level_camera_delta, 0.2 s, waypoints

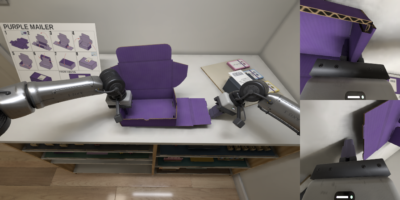R 276 501 319, -50 87 2, -86 -50 5, 0. L -114 505 338, 10 99 0, -99 10 4, 9. Base. Head 1 52. Camera 524, 0 79 61, 100 0 0

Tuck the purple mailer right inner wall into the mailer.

R469493501500500508540 L500502500499500499491 B500500500 E501500
